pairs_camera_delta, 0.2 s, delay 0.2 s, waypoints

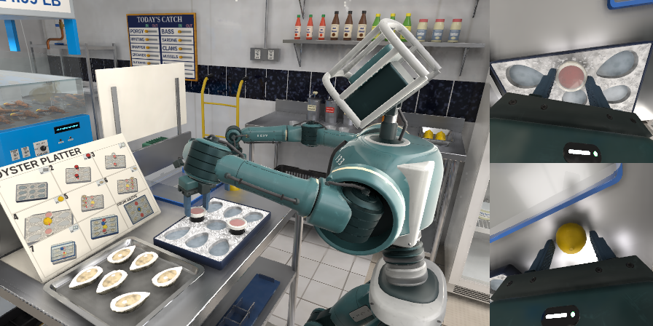R -46 86 1385, -1 94 34, 62 -26 74, 67. L -153 147 1088, -9 90 42, 75 -22 63, 57. Base. Camera 576, 2 -94 -34

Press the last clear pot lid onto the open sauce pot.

R: position x=-1 y=+0 z=+0 rotation rx=+0.1 ry=-0.3 rz=+0.1 grip=-19 | L: position x=+0 y=+1 z=+0 rotation rx=-0.8 ry=-0.2 rz=+0.0 grip=+14 | base forward=+0 left=+0 turn_left=+0.0
